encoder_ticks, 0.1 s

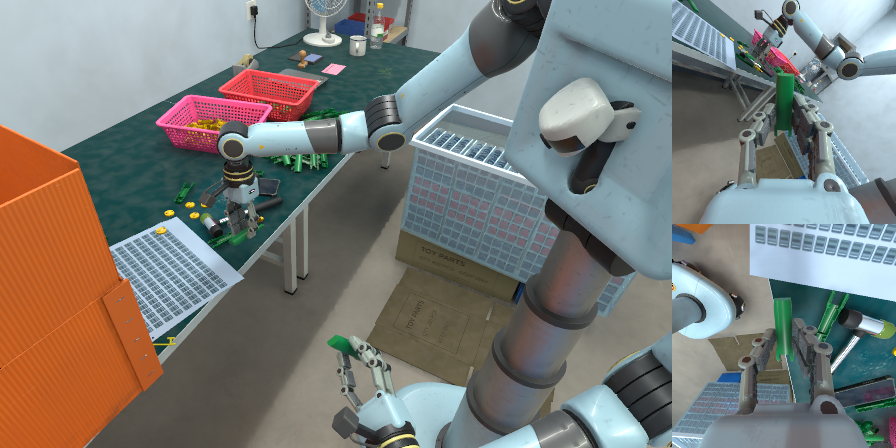R joints 27 26 59 -152 88 -50, 491 -452 66, 0 9 -100, 60 -80 -7, 22. L joints 8 -3 69 -93 89 -62, 396 -12 158, 0 -100 0, -75 0 67, 22. Torso joints 548. Camera 576 346 744, -28 -72 -64, -94 33 5
2350,2341,2719,318,3054,1479,22,2136,2015,2831,993,3059,1339,22,548

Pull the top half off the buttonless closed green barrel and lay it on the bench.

2374,2320,2641,242,2990,1464,0,2136,2016,2831,994,3059,1339,0,548
